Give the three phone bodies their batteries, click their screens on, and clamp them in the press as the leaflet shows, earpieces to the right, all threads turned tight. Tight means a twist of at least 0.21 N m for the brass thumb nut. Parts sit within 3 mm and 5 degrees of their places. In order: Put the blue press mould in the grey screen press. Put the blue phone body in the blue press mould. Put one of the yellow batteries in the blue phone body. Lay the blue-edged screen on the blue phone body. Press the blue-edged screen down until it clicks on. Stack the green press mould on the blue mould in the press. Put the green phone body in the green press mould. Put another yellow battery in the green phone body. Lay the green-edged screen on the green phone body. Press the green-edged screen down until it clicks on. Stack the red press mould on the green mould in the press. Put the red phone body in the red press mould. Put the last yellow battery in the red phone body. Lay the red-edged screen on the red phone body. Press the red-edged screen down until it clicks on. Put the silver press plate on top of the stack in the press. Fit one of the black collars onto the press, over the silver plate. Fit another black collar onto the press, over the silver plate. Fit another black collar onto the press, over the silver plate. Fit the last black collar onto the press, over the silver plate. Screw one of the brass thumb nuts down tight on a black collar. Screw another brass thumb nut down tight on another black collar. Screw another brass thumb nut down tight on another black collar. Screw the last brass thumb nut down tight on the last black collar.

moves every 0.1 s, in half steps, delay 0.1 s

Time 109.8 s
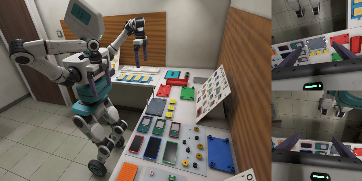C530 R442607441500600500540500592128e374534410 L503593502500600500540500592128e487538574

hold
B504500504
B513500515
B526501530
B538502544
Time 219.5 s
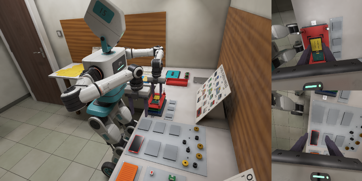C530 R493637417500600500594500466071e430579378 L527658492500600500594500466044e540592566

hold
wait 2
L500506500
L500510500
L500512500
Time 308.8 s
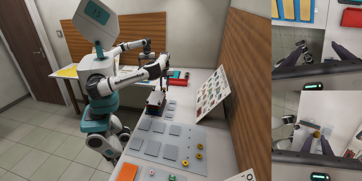C530 R542650501500600500598500480033e515577431 L516637566500600500599500487122e458588611

R515500539
R504500526
R494500507
R484500488
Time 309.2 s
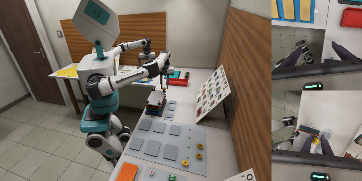C530 R543650508499600500598501480033e514579439 L516637566500600500599500487122e458588611

R484500471
R485500461
R487500462
R496500474
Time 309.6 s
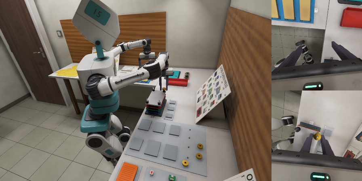C530 R541650502501600500598499480033e515577432 L516637566500600500599500487122e458588611

R508500492
R516500512
R516502529
R517500539
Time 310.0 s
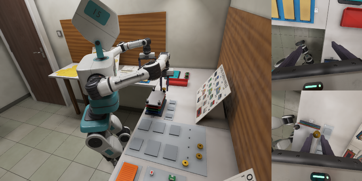C530 R542650501499600500598501480033e515577431 L516637566500600500599500487122e458588611

R513500538
R506500524
R494500509
R484500488
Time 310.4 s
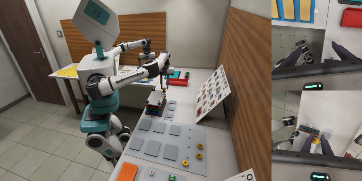C530 R544650508499600500598501480033e514579439 L516637566500600500599500487122e458588611

R482500471
R485500461
R486500464
R496500476
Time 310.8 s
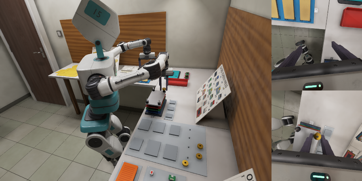C530 R541650502501600500598499480033e515577432 L516637566500600500599500487122e458588611

R508500492
R518500513
R518502529
R515500539
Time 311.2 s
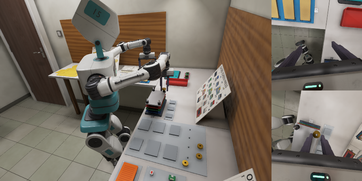C530 R542650502499600500598501480033e515577431 L516637566500600500599500487122e458588611

R514500536
R506500524
R494500509
R484500488
